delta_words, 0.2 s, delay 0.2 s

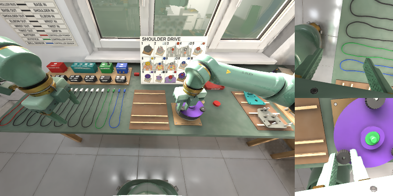R 166 390 257, 0 100 -1, 99 0 13, 25. L -298 323 198, 0 100 0, 9 0 100, 77. Base. Head 0 51. Camera 496, 0 78 63, 100 0 0

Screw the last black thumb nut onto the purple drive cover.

R down 2 away 1 cw 51 close 25 L right 0 B500500500
